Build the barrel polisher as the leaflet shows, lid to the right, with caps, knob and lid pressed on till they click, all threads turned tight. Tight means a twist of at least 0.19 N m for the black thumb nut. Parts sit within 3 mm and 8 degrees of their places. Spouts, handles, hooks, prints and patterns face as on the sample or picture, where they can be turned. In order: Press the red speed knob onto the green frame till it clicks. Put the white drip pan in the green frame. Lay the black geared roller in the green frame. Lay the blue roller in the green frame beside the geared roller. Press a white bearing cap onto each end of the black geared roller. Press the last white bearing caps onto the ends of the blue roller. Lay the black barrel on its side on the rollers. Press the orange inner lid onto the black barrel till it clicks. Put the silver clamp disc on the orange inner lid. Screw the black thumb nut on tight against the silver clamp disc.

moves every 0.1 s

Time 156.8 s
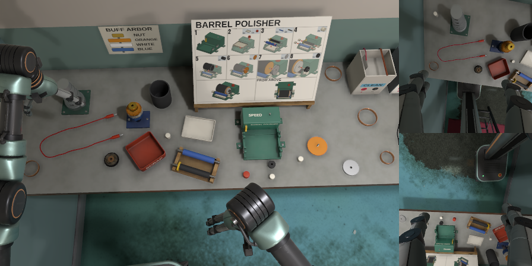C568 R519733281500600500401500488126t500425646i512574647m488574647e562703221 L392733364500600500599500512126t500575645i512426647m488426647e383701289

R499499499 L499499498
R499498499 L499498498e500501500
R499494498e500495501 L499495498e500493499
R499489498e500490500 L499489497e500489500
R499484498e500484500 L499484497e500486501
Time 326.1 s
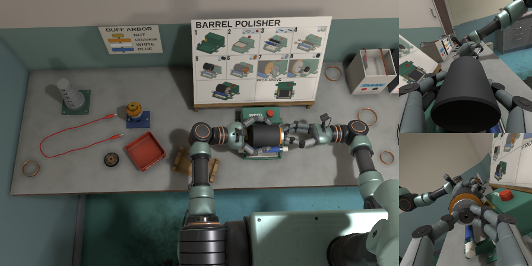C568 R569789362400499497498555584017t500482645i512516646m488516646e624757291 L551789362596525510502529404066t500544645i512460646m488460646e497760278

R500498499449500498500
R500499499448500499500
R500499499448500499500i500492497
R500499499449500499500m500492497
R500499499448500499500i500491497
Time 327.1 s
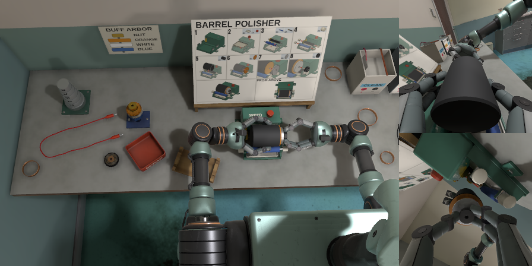C568 R569789362400500498501558419017t500483645i512516646m488517646e624757290 L551789362596525509502529404066t500544645i512460646m488460646e497760278

R500499499448500499500
R500499499449500499500
R500499499452500499500
R500499499471500499500
R500499499490500500500
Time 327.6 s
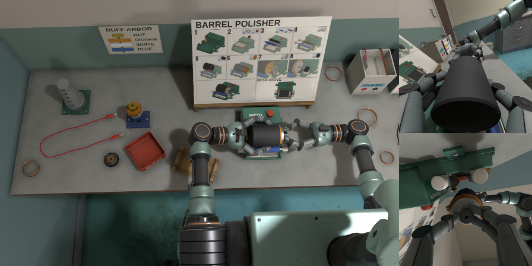C568 R569789362400501498502488401017t500483645i512516646m488517646e624757290 L551789362596525509502529404066t500544645i512460646m488460646e497760278

hold
hold
R500499498499500500500t500508497i500493497m500494498
Rt500503499i500498499m500498499
R500499499502500500500t500499500i500501500m500501500
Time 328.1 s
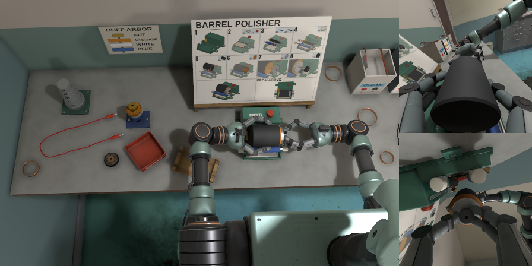C568 R569790362400500498502486401018t500482645i512517646m488517646e624757290 L551789362596525509502529404066t500544645i512460646m488460646e497760278

R500498499510500500500t500498500i500502500m500502500
R500498499527500500500t500497500i500503500m500503500
R500498498543500501500t500496500i500504500m500504500
R500499498550500501500
R500499499552500501500
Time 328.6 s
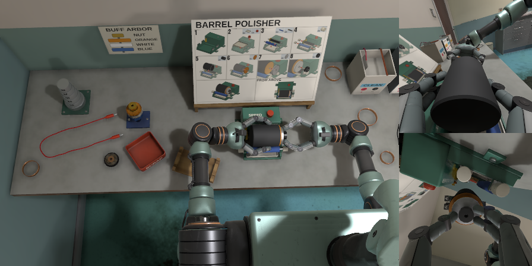C568 R569789362400500498501551414027t500477645i512522646m488521646e624757290 L551789362596525509502529404066t500544645i512460646m488460646e497760278

R500498499552500501500t500498500i500502500
R500498499551500501500m500501500
R500499498551500501500
R500499498551500501500i500501500m500502500
R500499498551500501500
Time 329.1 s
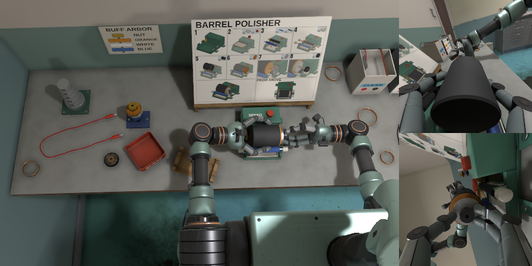C568 R569789362400500498500600493030t500476645i512523646m488523646e624757290 L551789362596525509502529404066t500544645i512460646m488460646e497760278

R499499498552500501500
R499499498551500501500
R500499498551500501500
R500499498552500501500
R500499499553500501500
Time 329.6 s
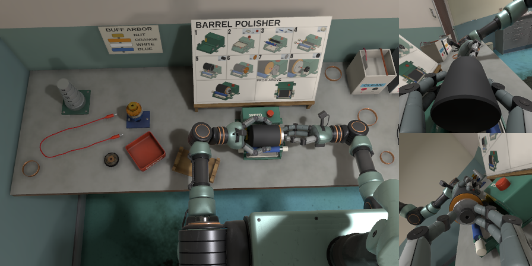C568 R569789362400500498498563578031t500476645i512523646m488524646e624757290 L551789362596525509502529404066t500544645i512460646m488460646e497760278

R500499499552500501500
R500500499552500501500
R500500499550500501500
R500499499550500501500
R500499499551500501500
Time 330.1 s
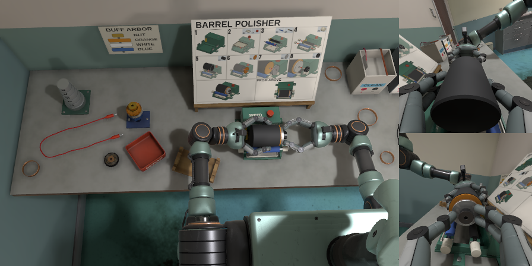C568 R569789362400500497498471596031t500476645i512524646m488524646e624757290 L551789362596525509502529404066t500544645i512460646m488460646e497760278

R500500499552500501500
R500500499551500501500
R499499499552500501500
R499499499551500501500
R500499499552500501500
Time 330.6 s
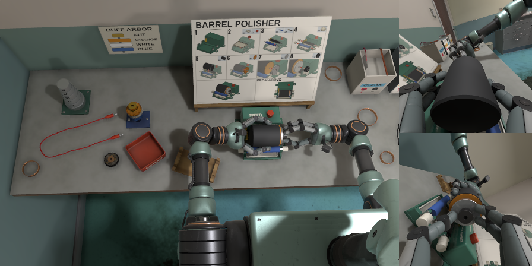C568 R568790362400500497499405530031t500476645i512524646m488524646e624757291 L551789362596525509502529404066t500544645i512460646m488460646e497760278

R500499499551500501500
R500499500551500501500
R500499500552500501500
R500498499552500501500
R500498499552500501500
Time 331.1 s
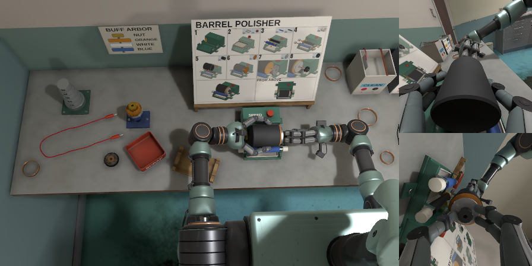C568 R569790362400500498501421439031t500476645i512523646m488524646e624757291 L551789362596525509502529404066t500544645i512460646m488460646e497760278

R500499499547500501500
R500499499530500500500
R500499499511500500500
hold
hold
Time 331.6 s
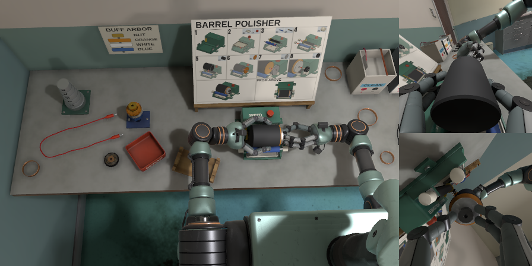C568 R569790362400500498502448415031t500476645i512523646m488524646e624757291 L551789362596525509502529404066t500544645i512460646m488460646e497760278

R500499499498500500500t500503500i500496500m500497500
R500499498497500500500t500504500
R500499498497500500500i500496500m500496500
R500499499493500500500t500504500i500496500m500497500
R500499499476500499500t500499500i500496500m500497500
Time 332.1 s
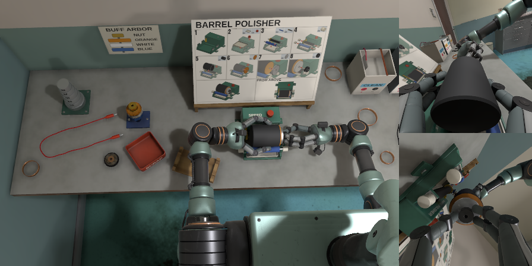C568 R569790362400500498502439421023t500480645i512519646m488520646e624757291 L551789362596525509502529404066t500544645i512460646m488460646e497760278

R500499498458500499500m500497500
R500500498450500499500i500500501m500497501
R500499498449500499500t500507499i500496499m500498500
R500498499449500499500t500519493i500488495m500489496
R500499498449500499500t500529486i500479490m500481491
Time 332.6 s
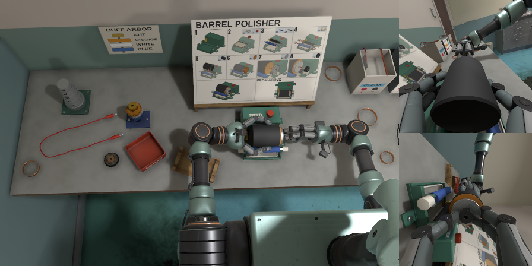C568 R569790362400500497500400503018t500482645i512515646m488518646e624757291 L551789362596525510502529404066t500544645i512460646m488460646e497760278

R500499498450500499500t500526487m500479491
R500499499448500499500t500524489i500481493
R500499499448500499500t500522490i500483493m500481492
R500499498449500499500
R500498498449500499500t500521491i500484494m500482493
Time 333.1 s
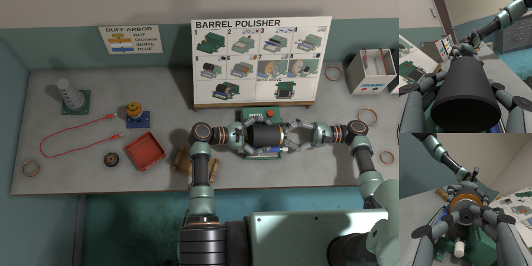C568 R569790362400500497498446584016t500483644i512515646m488517646e624757291 L552789362596525509502529404066t500544645i512460646m488460646e497760278

R500498499449500499500t500520491i500485494m500483493
R500499499450500499500
R500499499449500499500t500519492
R500498499450500499500i500486494
R500498499449500499500i500486495m500484494
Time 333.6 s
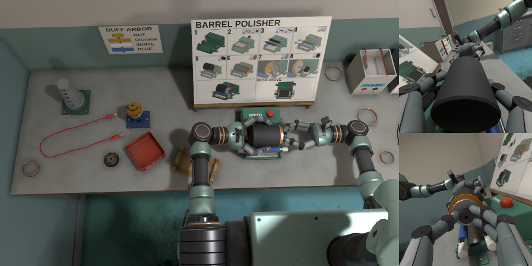C568 R569789362400499498498537593017t500483644i512515646m488517646e624757290 L551789362596525509502529404066t500544645i512460646m488460646e497760278

R500499499448500499500
R500499499448500499500
R500499499449500499500t500518493
R500499499450500499500
R500499499449500499500t500516493i500486495m500484494
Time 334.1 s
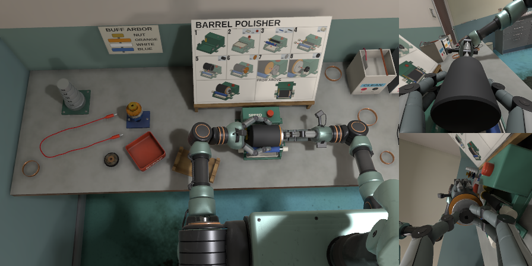C568 R569789362400499498499595531017t500483645i512515646m488518646e624757290 L551789362596525509502529404066t500544645i512460646m488460646e497760278

R500499499448500498500i500487495m500485494
R500499499448500498500t500515494i500488495m500486494
R500499499448500499500
R500499499448500499500m500486495
R500499499449500499500i500489496
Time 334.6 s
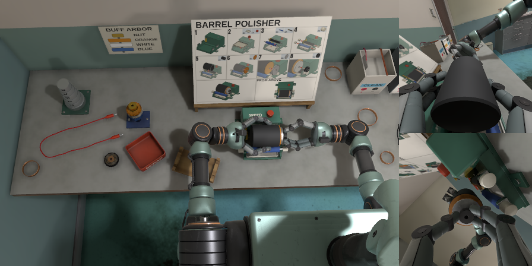C568 R569789362400500499501573432017t500483645i512515646m488518646e624757290 L551789362596525509502529404066t500544645i512460646m488460646e497760278

R500499499448500499500t500514494m500487495
R500500499449500499500
R500500499450500499500
R500499499452500499500
R500499498469500500500
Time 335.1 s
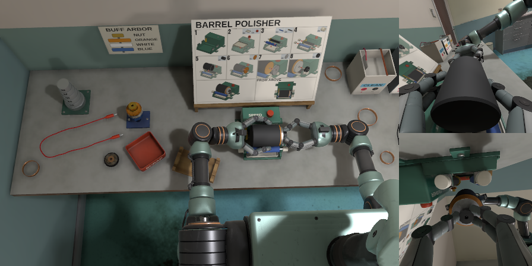C568 R569790362400501498502491400017t500482645i512515646m488518646e624757290 L551789362596525509502529404066t500544645i512460646m488460646e497760278

hold
hold
hold
R500498499499499500500t500508498i500494498m500493498
R500498499498500500500t500499500i500499500m500499500
R500499499502500500500t500498500i500502500m500502500
